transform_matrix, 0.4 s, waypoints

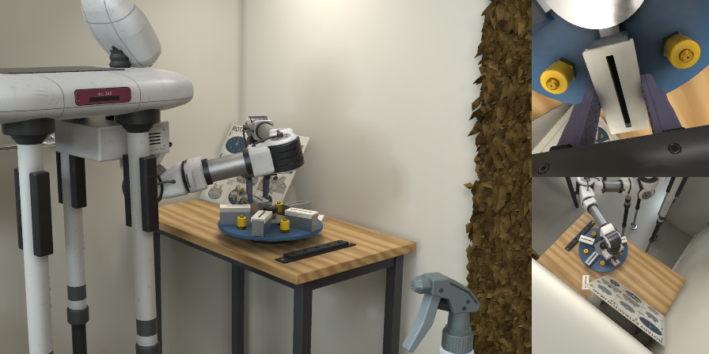R 690 50 96, 1 0 -100, -92 40 -1, 40. Base. Camera -824 -1472 595, 70 69 -20, 70 -71 1
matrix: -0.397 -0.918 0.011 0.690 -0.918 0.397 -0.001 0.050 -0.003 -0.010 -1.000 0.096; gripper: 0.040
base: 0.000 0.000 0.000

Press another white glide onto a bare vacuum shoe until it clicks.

matrix: -0.397 -0.918 0.005 0.690 -0.918 0.397 -0.003 0.049 0.001 -0.006 -1.000 0.092; gripper: 0.001
